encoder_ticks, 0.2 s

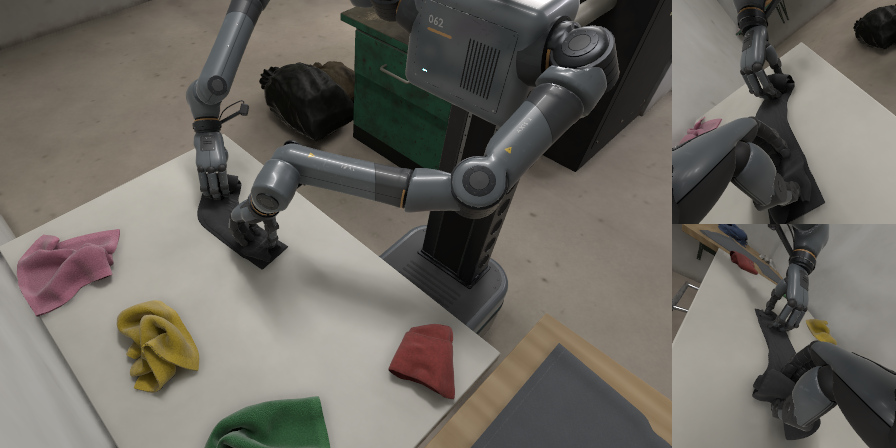R joints 52 89 -77 101 136 -27 -62, 531 -337 142, 7 11 -99, 62 77 13, 20, tips 17 31 122, 25 66 124, 6 68 124, -14 65 121. L joints 61 11 -62 70 67 -62 -19, 566 -145 147, -2 14 -99, -16 98 14, 34, tips 17 -21 124, 26 -72 125, 6 -72 124, -15 -73 121. Torso joints 636. Base. Camera 941 459 953, -47 -47 -74, -71 71 0
2635,3060,1168,3198,3591,1737,1345,20,17,31,122,25,66,124,6,68,124,-14,65,121,2743,2174,1347,2845,2815,1338,1834,34,17,-21,124,26,-72,125,6,-72,124,-15,-73,121,636,0,0,2048

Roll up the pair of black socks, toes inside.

2621,3062,1182,3195,3612,1738,1320,11,18,36,121,25,62,123,6,65,124,-15,64,121,2744,2173,1346,2842,2816,1338,1832,34,17,-22,124,26,-72,125,6,-72,124,-15,-74,121,636,0,0,2048
